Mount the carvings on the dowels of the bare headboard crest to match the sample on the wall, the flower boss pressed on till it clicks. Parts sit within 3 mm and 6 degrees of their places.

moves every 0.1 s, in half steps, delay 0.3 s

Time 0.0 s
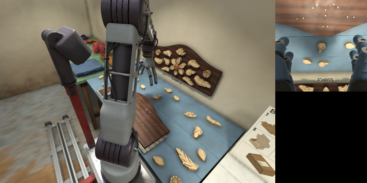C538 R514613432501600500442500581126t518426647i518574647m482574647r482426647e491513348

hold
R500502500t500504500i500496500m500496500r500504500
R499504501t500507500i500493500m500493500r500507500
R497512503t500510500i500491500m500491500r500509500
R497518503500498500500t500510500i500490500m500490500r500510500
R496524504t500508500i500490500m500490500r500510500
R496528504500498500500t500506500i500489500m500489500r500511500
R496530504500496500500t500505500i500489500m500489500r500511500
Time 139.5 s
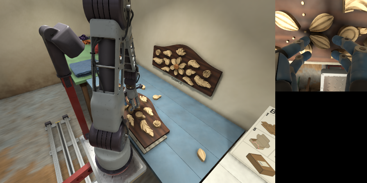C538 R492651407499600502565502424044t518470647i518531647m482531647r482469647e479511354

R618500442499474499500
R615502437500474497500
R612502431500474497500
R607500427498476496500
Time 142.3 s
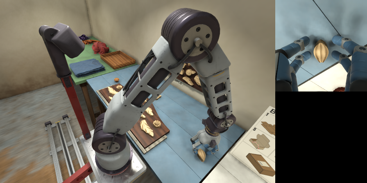C538 R583663337501600500600499492044t518470647i518530647m482531647r482469647e528523332

R500502500t500506500i500494500m500490500r500510500
Rt500505500i500494500m500500499r500499500
Rt500502499i500496499m500494498r500505498
Rt500505498i500492497m500489496r500511496
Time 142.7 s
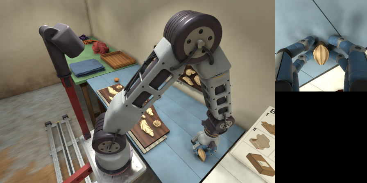C538 R583664337501600500600499492024t518481647i518521647m482524647r482476647e529524332

Rt500507496i500489495m500484495r500516495
hold
Ri500495498
Rt500501500
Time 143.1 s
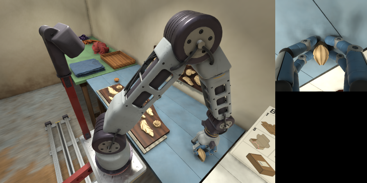C538 R583664337501600500600499492012t518486646i518514645m482523647r482476647e529524332

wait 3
R491488510500496500500
R478474524500492500500
R458456546500486500500
R438446565499478501500
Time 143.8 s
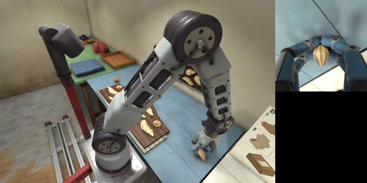C538 R583664337501600500600499492001t518490643i518507642m482523647r482476647e529524332

R420450581499472501500
R410464589499468501500
R405480592500468500500
R402494592501468501500
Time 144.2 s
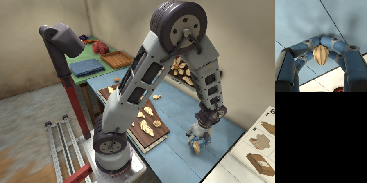C538 R574656346501600500600499503001t518490643i518507642m482523647r482476647e518518336

R402500592500468503500
R401500591500466503500
R398502588500466503500
R398502585501468501500
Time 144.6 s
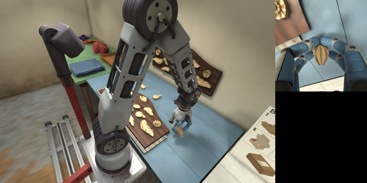C538 R554651365502600499597499526001t518490643i518507642m482523647r482476647e503512342

R398502585501468501500
R396500584500468503500
R395500582500466503500
R395500582502466504500
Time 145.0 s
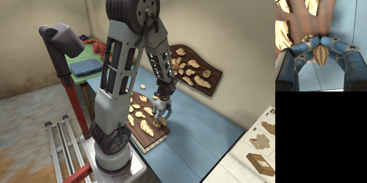C538 R533651384501600498588500548001t518490643i518507642m482523647r482476647e493511347

R393502581502468504500
R392502580500468503500
R389502577500468503500
R390500576500468503500
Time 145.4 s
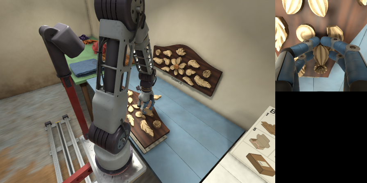C538 R510651401501600498573501568001t518490643i518507642m482523647r482476647e485511354

R400500568500470503500
R415502558502474504500
R438512541503482503500
R461520524501490501500
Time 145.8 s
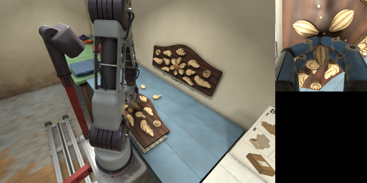C538 R487651417501600498555501583001t518490643i518507642m482523647r482476647e477513363

R482524514
R495522506
R500516500
hold
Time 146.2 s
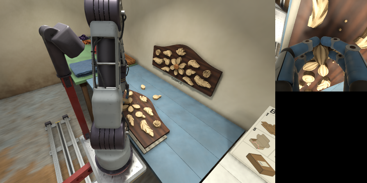C538 R473653426501600498543501590001t518490643i518507642m482523647r482476647e472516370

hold
R500500500500498500500
hold
hold
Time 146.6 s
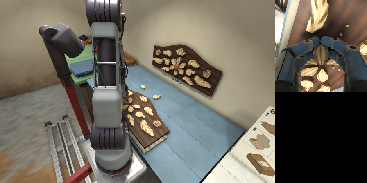C538 R472657426500600498543501590001t518490643i518507642m482523647r482476647e472517373

hold
R501500501503502500500
R501504501
R500506500503502500500
R500508500
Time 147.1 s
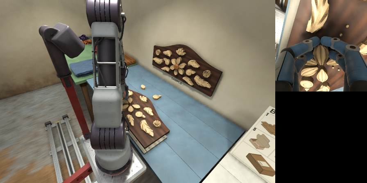C538 R472657427500600498542501591001t518490643i518507642m482523647r482476647e472517373

R500508500
R500510500
R500508500
R500508500
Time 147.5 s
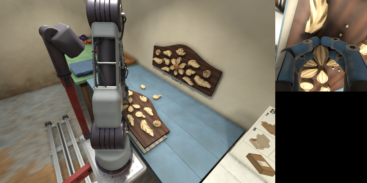C538 R472658427500600500543500590001t518490643i518507642m482523647r482476647e472517373

hold
R500502500
hold
hold
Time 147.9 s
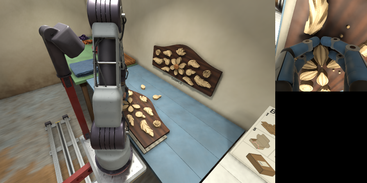C538 R472660427500600500543500590001t518490643i518507642m482523647r482476647e472518375

Ri500501500
Rt500496501i500505502m500490497r500510497
Rt500488503i500514504m500499499r500502499
Rt500483503i500519504m500505500r500497500
Rt500486502i500516502m500505500r500496500
Rm500505500r500496500
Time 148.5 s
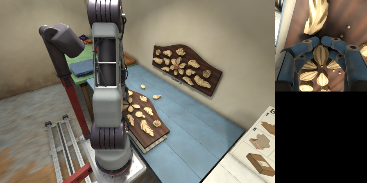C538 R472660427500600500543500590005t518488644i518510643m482523646r482476647e472518375

Rr500498500
Rm500504501
Rm500504501
Rm500505501
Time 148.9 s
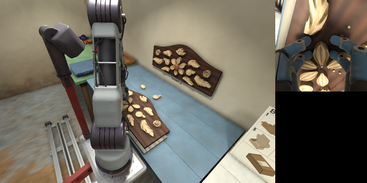C538 R472660427500600500543500590039t518472647i518527646m482526646r482472647e472518375

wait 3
Rm500505501
R501498501
R501488501
R501476501t500498500i500502500m500507501r500498500
R506464505500502500500i500503500m500506500
R513462515500508500500m500501500r500498500
R530472538500516500500m500498499
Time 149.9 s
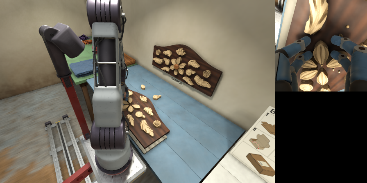C538 R472658427500600500543499590040t518472647i518528646m482530647r482472647e472518374

R546488559500526500500
R566498579500536500500m500498500
R576500591500542500500
R581504598500544500500m500499500
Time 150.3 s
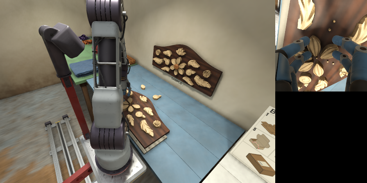C538 R477651432500600501551499586045t518470647i518531646m482532647r482470647e473516370

R582506600501544499500
R582510600501544499500
R579510597501544499500
R573512589500540500500
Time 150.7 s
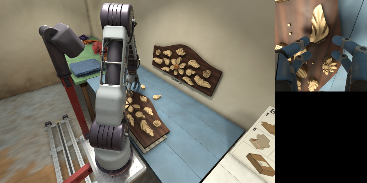C538 R493651452500600500575500567045t518470647i518531646m482531647r482470647e480523383

R564512575501534499500
R545510555501524499500
R527506533501514499500
R512504514
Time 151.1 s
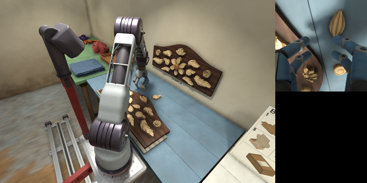C538 R509654472500600500591500541045t518470647i518531646m482531647r482470647e489535396

R502500504501502499500
hold
R500500500
hold
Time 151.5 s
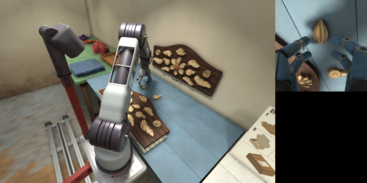C538 R514655478501600500595500532045t518470647i518531646m482531647r482470647e493541402

R500510500
R500520500
R500528500
R500532500
R499530501
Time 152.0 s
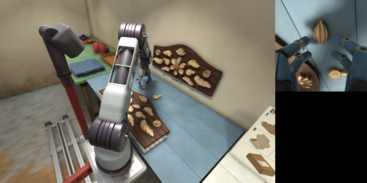C538 R514655478501600500595499532045t518470647i518531646m482531647r482470647e492541402

R499524499t500502500i500499500m500498500r500502500
R499516499t500505500i500496500m500495500r500505500
R500510500t500508500i500492500m500492500r500508500
Rt500510500i500490500m500490500r500510500
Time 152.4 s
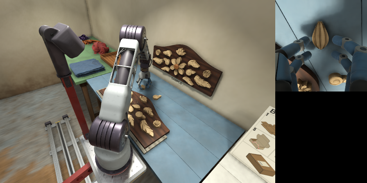C538 R514662478501600500595499532045t518470647i518531646m482531647r482470647e493544405

Rt500505500i500489500m500490500r500510500
Rt500499500i500501500m500495500r500505500
Rt500503499i500498499m500499500r500501500
Rt500508498i500493498m500496498r500504498
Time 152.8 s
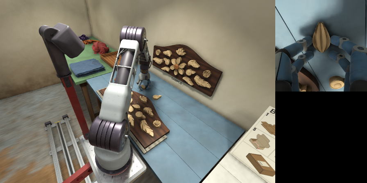C538 R514664478501600500595499532032t518477647i518525646m482523647r482477647e493545405

Rt500511497i500487497m500491497r500509497
R500498497500498500500t500512496i500484495m500489495r500511495
R498488490500488500500m500492497r500508497
R495474479501476501500i500484495
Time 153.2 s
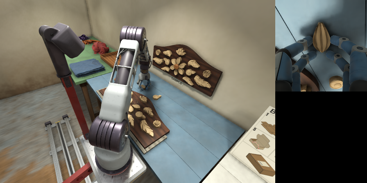C538 R514664478501600500595499532032t518478647i518525647m482518646r482482646e493545405

R488456459500456500500t500510497r500501500
R483446438500434500500
R478450420500416500500
R478466412500406500500
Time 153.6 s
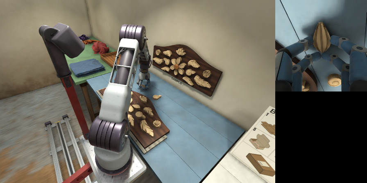C538 R513662476501600501592499540030t518479647i518525647m482508642r482493642e493542403

R476482408500402500500
R476494408497402500500
R476498408497402500500
R476500410500402500500
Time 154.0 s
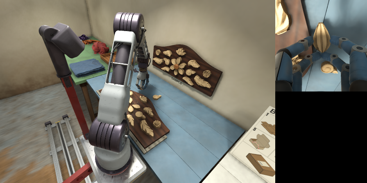C538 R509652460501600502555498584030t518479647i518525647m482508642r482492642e489529389

R478498417500410500500
R481500429499424499500
R486508450499446499500
R492518471499466501500
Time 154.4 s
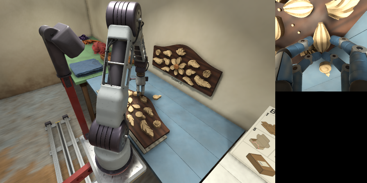C538 R504651441500600502485498599030t518479647i518525647m482508642r482492642e486520377

R495522487499484501500
R498522496
R500514500
hold
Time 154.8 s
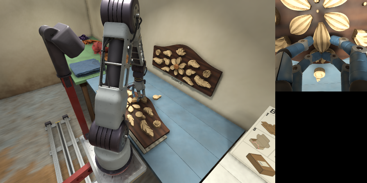C538 R501653429500600501446499584030t518479647i518525647m482508642r482492642e485517371

hold
R500500500
hold
R500504500
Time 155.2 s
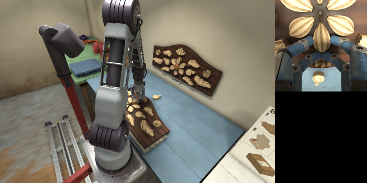C538 R501656429500600501444499583030t518479647i518525647m482508642r482492642e485518373

R500506500500502500500
R500508500
R500508500
R500510500
R500510500
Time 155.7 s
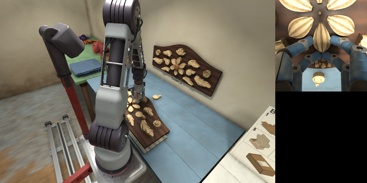C538 R501657429500600501445499583030t518479647i518525647m482508642r482492642e485519374

R500510500
R500508500
hold
R500502500
